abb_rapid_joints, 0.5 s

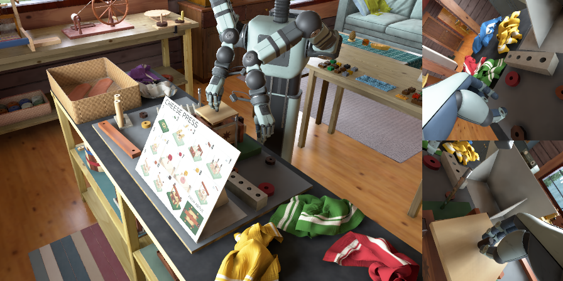R joints 150 7 32 130 35 12 19, 462 -120 998, 2 2 -100, 100 -8 2, 5, tips 12 29 104, 21 48 106, 5 45 104, -8 36 47. L joints 124 -6 43 84 68 -10 35, 567 99 974, 0 0 -100, -72 -70 0, 10, tips 13 -23 104, 13 -56 106, 5 -37 63, -8 -34 56. Torso joints 736. Base. Camera 1566 372 1633, -76 -35 -55, -42 91 0
T_ROB_R: MoveAbsJ [149.7,7.0,31.8,130.0,34.9,11.9,19.3], vmax, fine, tool0;
T_ROB_R: g_MoveTo 4.7;
T_ROB_R: Set_thumb [12.1,29.3,104.3];
T_ROB_R: Set_index [20.9,48.4,106.4];
T_ROB_R: Set_middle [4.8,44.8,104.2];
T_ROB_R: Set_ring [-8.3,36.2,46.6];
T_ROB_L: MoveAbsJ [123.7,-5.7,43.2,83.5,68.3,-9.6,34.9], vmax, fine, tool0;
T_ROB_L: g_MoveTo 10.3;
T_ROB_L: Set_thumb [12.9,-23.5,104.3];
T_ROB_L: Set_index [12.8,-55.9,105.8];
T_ROB_L: Set_middle [5.5,-36.9,62.7];
T_ROB_L: Set_ring [-8.2,-34.0,55.7];
Set_torso [736.2];
Set_base [0.0,0.0,0.0];

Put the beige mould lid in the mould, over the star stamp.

T_ROB_R: MoveAbsJ [146.9,3.4,31.8,132.1,37.3,19.9,28.9], vmax, fine, tool0;
T_ROB_R: g_MoveTo 0.0;
T_ROB_R: Set_thumb [16.1,41.3,100.3];
T_ROB_R: Set_index [17.9,36.9,102.2];
T_ROB_R: Set_middle [4.8,44.2,104.5];
T_ROB_R: Set_ring [-8.3,36.3,46.5];
T_ROB_L: g_MoveTo 10.5;
T_ROB_L: Set_thumb [13.1,-23.6,104.3];
T_ROB_L: Set_index [12.7,-55.8,105.8];
T_ROB_L: Set_ring [-8.2,-33.4,55.0];
